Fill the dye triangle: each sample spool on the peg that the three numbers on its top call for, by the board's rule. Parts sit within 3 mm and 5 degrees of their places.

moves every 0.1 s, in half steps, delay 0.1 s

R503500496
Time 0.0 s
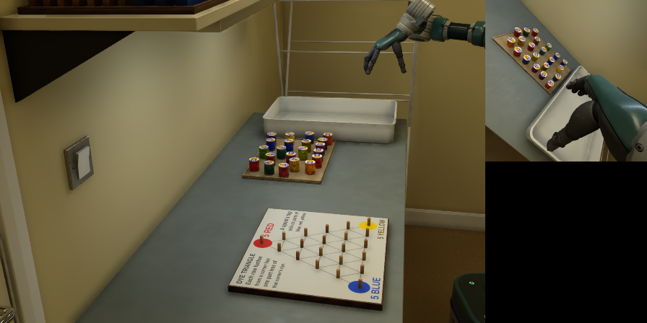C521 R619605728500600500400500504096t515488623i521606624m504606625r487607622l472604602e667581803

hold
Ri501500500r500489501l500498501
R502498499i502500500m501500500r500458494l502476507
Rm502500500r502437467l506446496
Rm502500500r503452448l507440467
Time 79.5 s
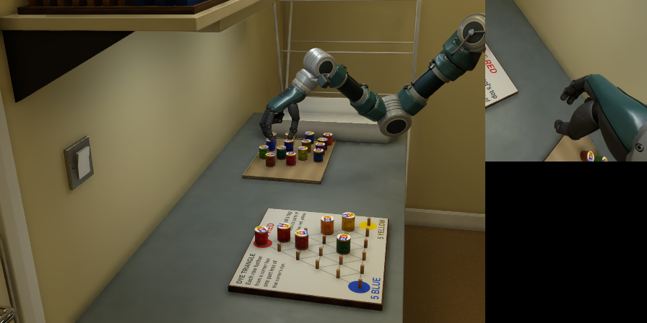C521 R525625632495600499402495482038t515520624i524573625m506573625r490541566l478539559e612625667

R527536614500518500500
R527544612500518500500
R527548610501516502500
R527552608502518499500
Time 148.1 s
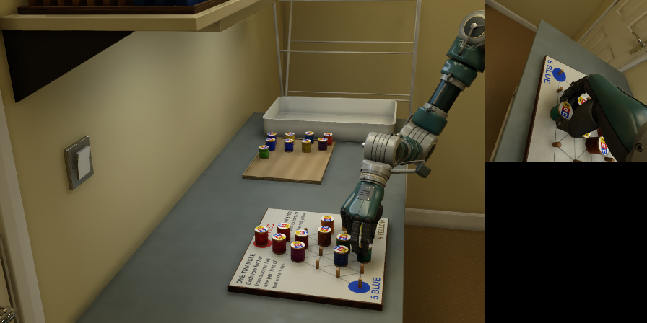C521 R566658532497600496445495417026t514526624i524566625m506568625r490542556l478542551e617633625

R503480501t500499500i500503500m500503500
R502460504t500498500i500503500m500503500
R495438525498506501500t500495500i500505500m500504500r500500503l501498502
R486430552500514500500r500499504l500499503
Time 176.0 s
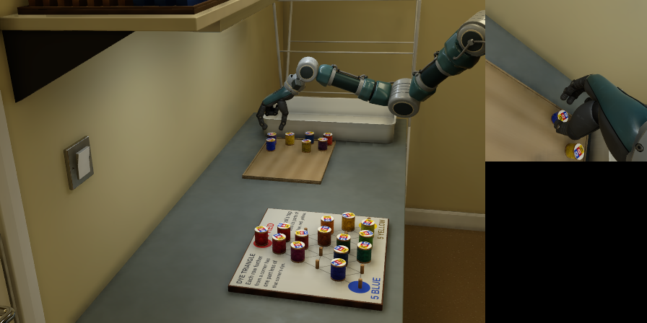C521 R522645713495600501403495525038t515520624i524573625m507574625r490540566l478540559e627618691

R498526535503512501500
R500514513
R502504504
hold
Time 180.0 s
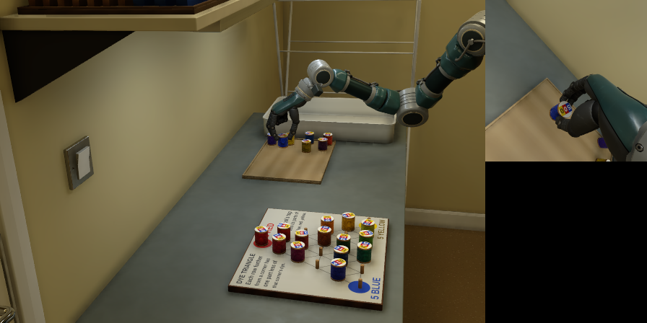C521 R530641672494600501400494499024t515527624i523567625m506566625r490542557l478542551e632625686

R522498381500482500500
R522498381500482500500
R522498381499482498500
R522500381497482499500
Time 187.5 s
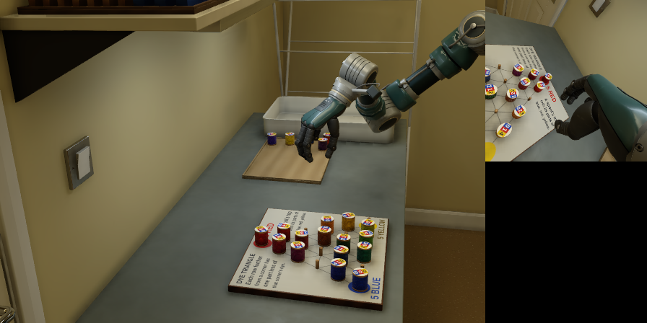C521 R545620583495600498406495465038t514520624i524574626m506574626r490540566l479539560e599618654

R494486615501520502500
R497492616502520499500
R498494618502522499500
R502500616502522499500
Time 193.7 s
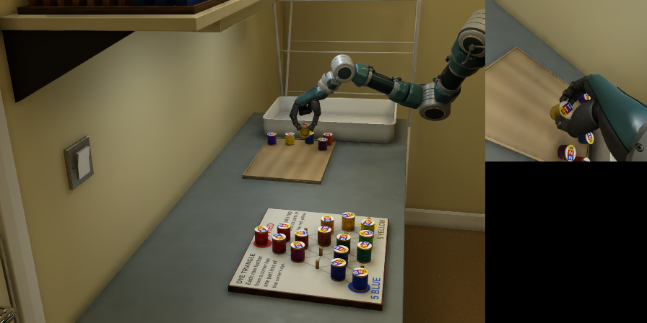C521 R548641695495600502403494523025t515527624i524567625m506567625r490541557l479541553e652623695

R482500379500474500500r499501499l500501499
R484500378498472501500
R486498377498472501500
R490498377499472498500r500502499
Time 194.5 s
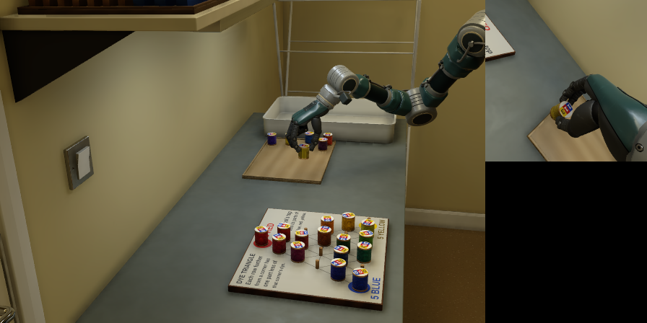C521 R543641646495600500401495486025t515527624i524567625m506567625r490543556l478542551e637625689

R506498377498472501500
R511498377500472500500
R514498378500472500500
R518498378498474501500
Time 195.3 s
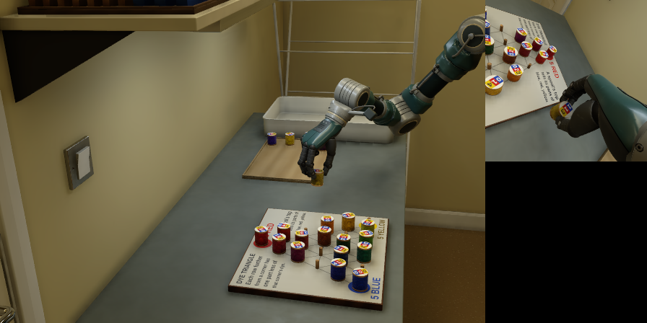C521 R548641597495600498413495450025t515527624i524567625m506567625r490543556l478542551e619627672

R531498381498474501500
R533498381498472501500
R535498385498472501500
R533498395500472500500t500513497i499494499m501494499
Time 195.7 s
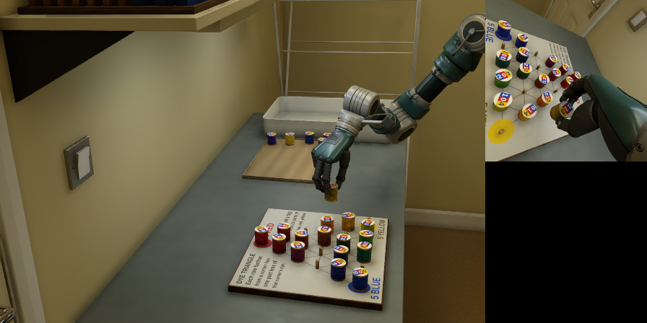C521 R554641574496600497424495435025t515527624i524567625m506567625r490543556l478542551e612628659

R531502407499474498500
R523502432497478499500
R517504455498484501500
R510502479
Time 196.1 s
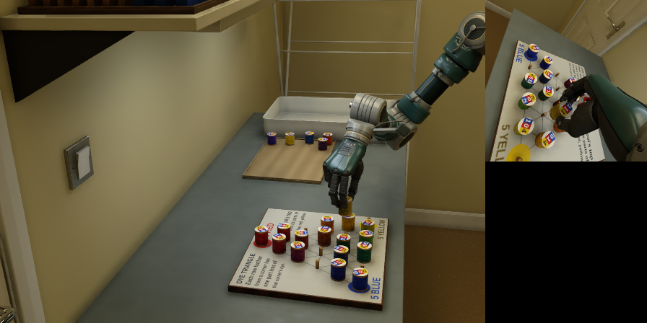C521 R559642557497600496436495423025t514527624i524567625m507568626r490543556l478542551e609628646

R505500493
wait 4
R505500502
hold
hold
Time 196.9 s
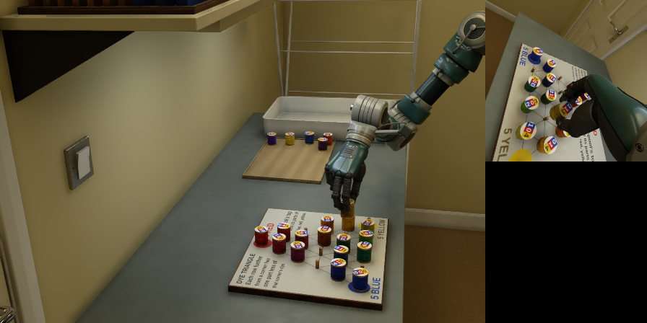C521 R560642555496600496438495422025t514527624i524567625m507568626r490543556l478542551e609628645

R503498501
Rt502513496m499493497
hold
R501510502
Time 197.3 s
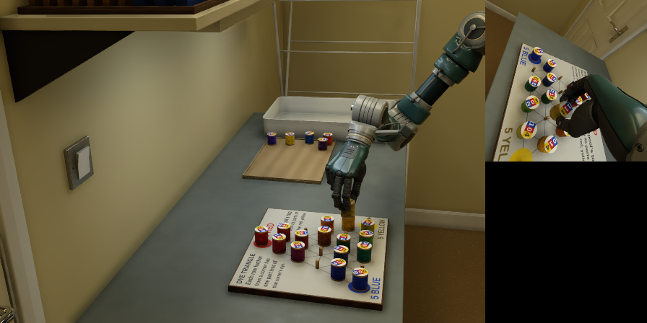C521 R560642555496600496438494422025t514527624i524567625m507567626r490543556l478542551e609628645

R499528503
R500544504
R501544502
R503540501
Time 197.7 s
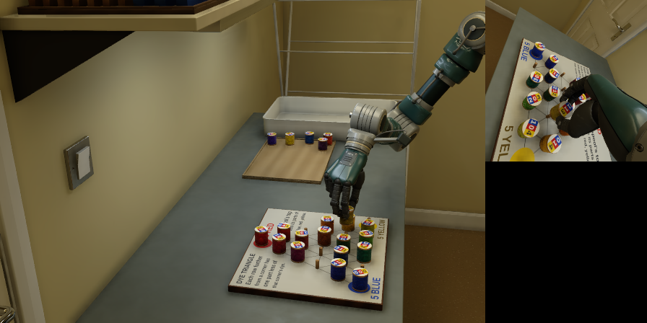C521 R560648556496600496438495422025t515527624i524567625m506567625r490543556l478542551e610629646

R502534499
R502530499
R503526501
R504522500
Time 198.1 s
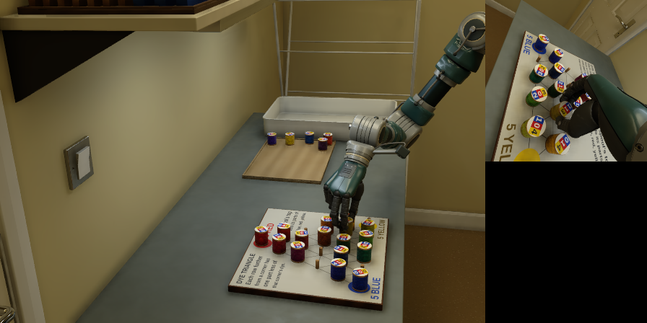C521 R559655556496600496438495422025t515527624i524567625m506567625r490543556l478542551e613631647

R503516501
R503510501
hold
hold
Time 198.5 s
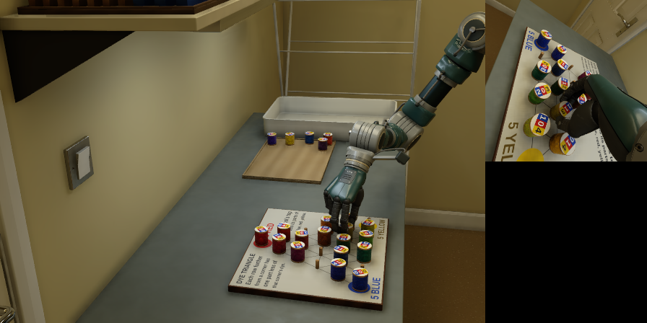C521 R560658556496600496438494422025t515527624i524567625m506567625r490543556l478542551e614632648

hold
Rt500507499i500497499m500497499
R502498499500502500500t500499500i500499500m500499500
Ri500501500m500501500
R503496501500502500500t500499500i500502500m500502500
R503480501t500499500i500503500m500502500
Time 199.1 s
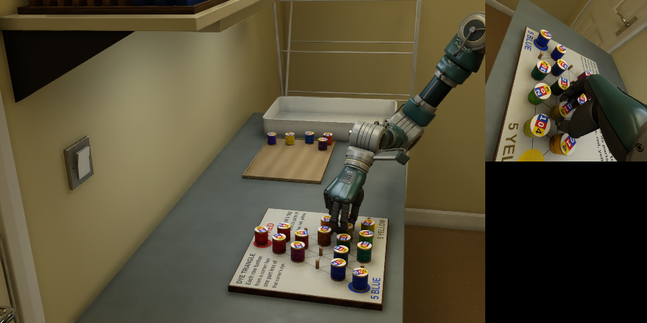C521 R560658556497600496437495423028t515525624i524568625m506568625r490543556l478542551e614632647

R502458504500502500500t500498500i500503500m500502500
R494436523500510500500m500502500
R486426548500520500500t500498500r500498504l500499502
R478428575500526500500m500501500r500499503l501498505
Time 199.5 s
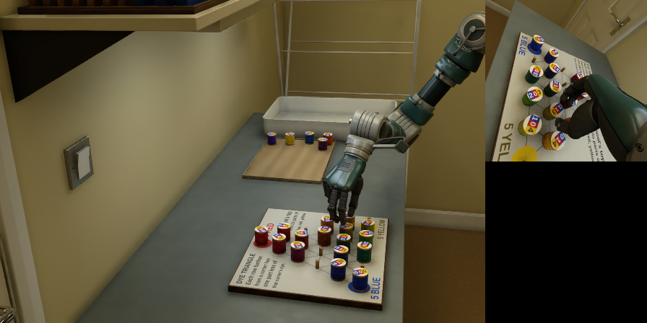C521 R559649559496600496433495426033t515523624i524571625m506571625r490543556l478542551e612631648

R473432591500526500500r500498506l500499503
R471438601500526500500r500499504l500500502
R473444604502524499500r500500504l500500502
R473448604502526499500r500500502
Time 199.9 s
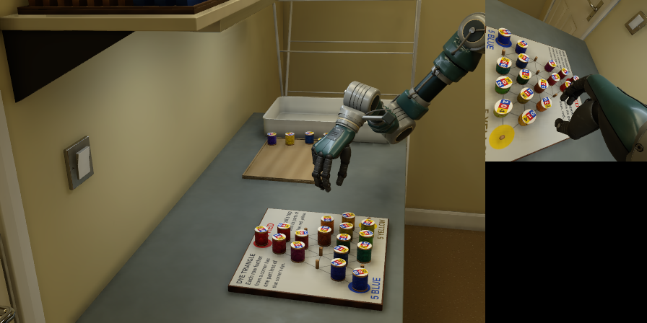C521 R553636577496600496421494439034t515523624i524571625m506572626r490541562l478540555e610627656

R474450606502526499500t500499501r500500502l500500502
R476452609501526502500r500500502
R478454610501524502500r500500502l501500502
R482460613500524500500
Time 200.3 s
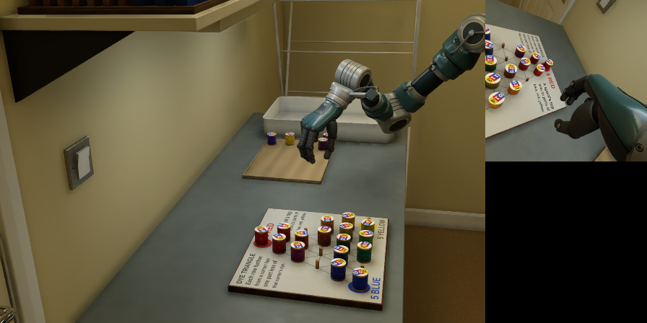C521 R547627599495600497412494454035t515521625i524571625m506572626r490541565l478540558e611623668

R485466614502526499500r500499501
R491472617502526499500l500499501
R495478617502526499500
R501486619500526500500
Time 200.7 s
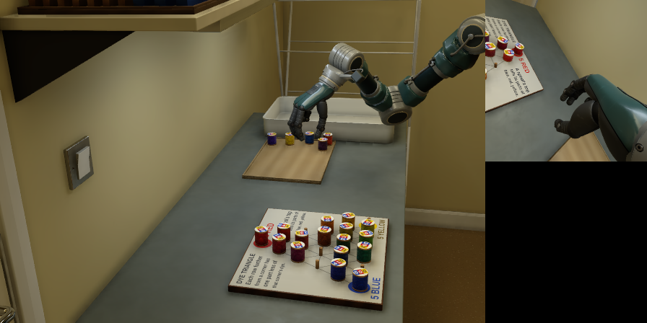C521 R543621622495600498405495470035t515521625i524572625m506572626r490540566l479539559e615620678

R503494620501526502500
R511502621503526501500
R517510620502526499500
R522518617502526499500
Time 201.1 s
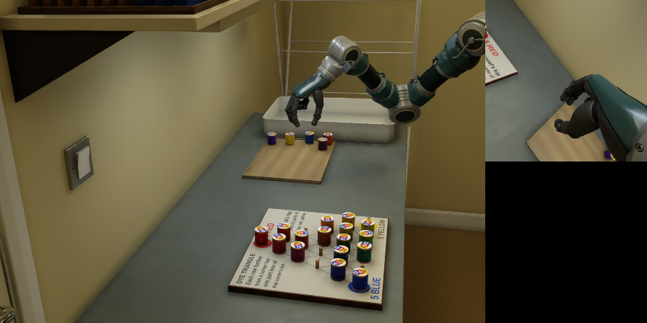C521 R544620646495600499401494487035t515521625i524572625m506572626r490540566l478539560e624622685

R526524615500526500500
R529530613501526502500
R533536611502526499500
R535542608502524499500
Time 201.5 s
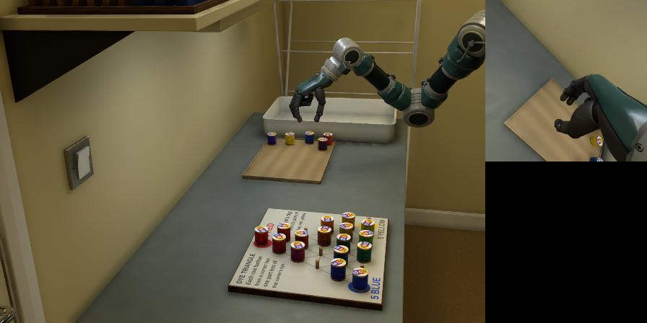C521 R548625669494600500400494505035t515521625i524572625m506572626r490540566l478539560e637626688

R539546606502524499500
R540550603500526500500
R543550601500526500500
R544552599502526499500
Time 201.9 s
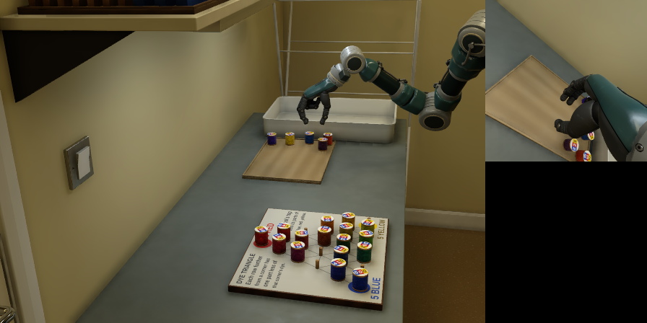C521 R555634691495600500403495523035t515521625i524572625m506572626r490540566l478539560e651629688

R543554597503526501500
R538554586503526501500
R533550573500526500500
R524540551502520499500
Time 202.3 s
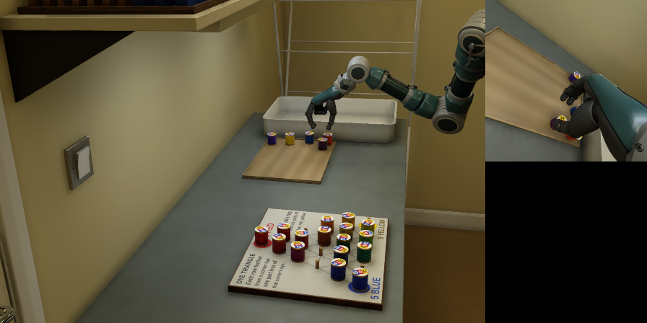C521 R563645710495600502408495539035t515521625i524572625m506572626r490540566l478539560e662631686

R516530530502516499500
R508516512
hold
hold
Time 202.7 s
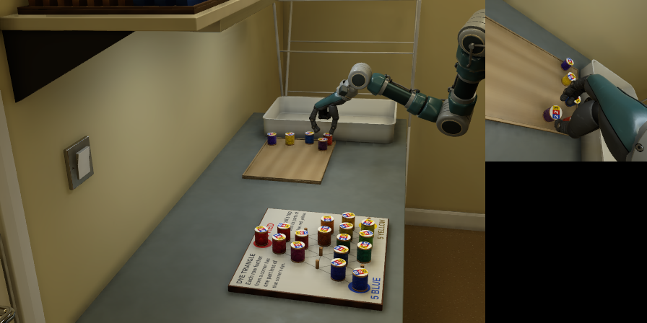C521 R566650716496600503412495548035t515521625i524572625m506572626r490540566l478539560e664633683

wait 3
R498498496
R497498495
R498498496
hold
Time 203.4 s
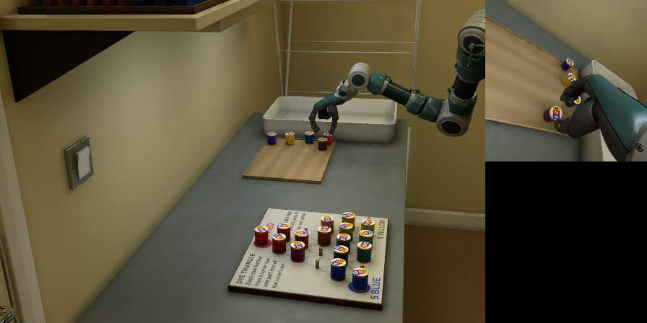C521 R566650716496600503412495548035t515521625i524572625m506572626r490540566l478539560e664633683

hold
hold
R500516500t500499500i500502500m500502500
R500532500
R500542500
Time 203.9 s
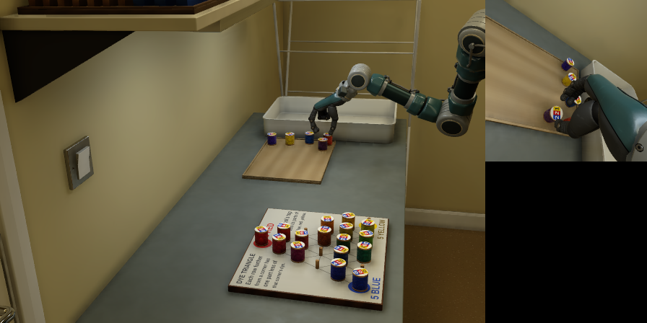C521 R566652716496600503412495548036t515521625i524573625m506573626r490540566l478539560e664633683

R502536499
R502528499
R501518497
R501508497
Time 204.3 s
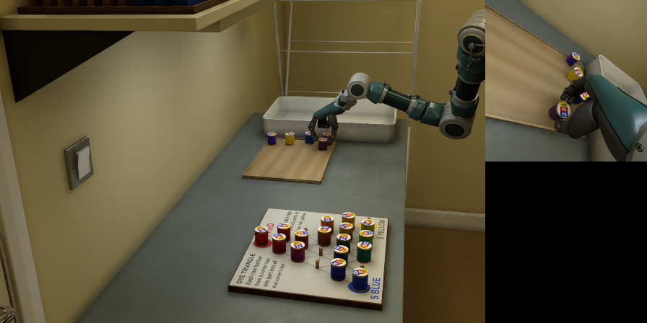C521 R566659716496600503412495548038t515521625i524573625m506574626r490540566l478539560e666634681

hold
hold
Rt500505500i500497500m500497500
R501500497500498500500t500507500i500491500m500491500
Rt500507500i500489500m500488500
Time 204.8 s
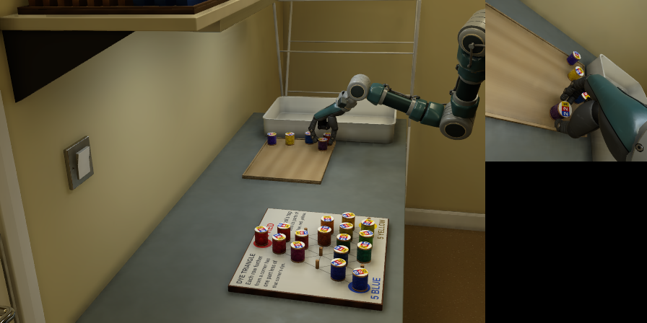C521 R566660716496600503412495548033t515523625i524572626m506572626r490540566l478539560e666635680

R499500498500498500500t500506500i500494500m500494500
R499498498500498500500t501505499i499499500m500499499
R502496499500496500500t501512497i499498499m500498498r500500498l501500498
R502480499t502517495i499495498m500495497r500500497
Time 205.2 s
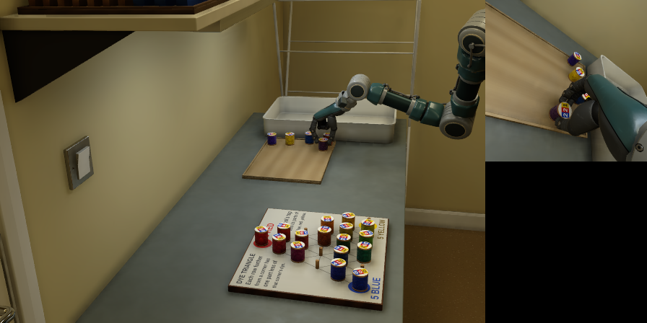C521 R566660716496600503411495546026t515526625i524567626m506567626r490540566l478539560e666634681

R501458497i499492497m500493497r500500497l501500497
R498430492501492502500t501514496m500492497r500500497
R494414480500482500500r500500497l501500497
R481424449500476500500r500500497
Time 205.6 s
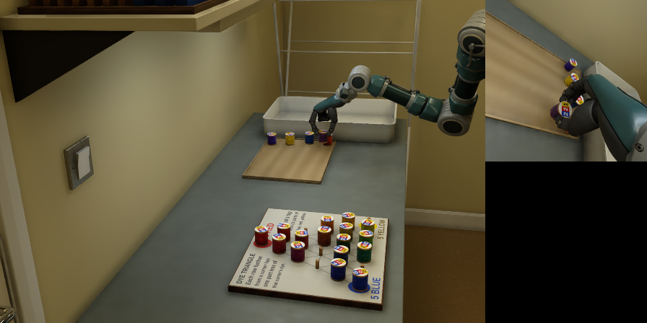C521 R565650715495600503409494542024t515527625i524566625m507567625r490540562l479539556e665633684

R466448416500476500500
R457474391500476500500r500500497l500500498
R456488385500476500500
R458498384500476500500
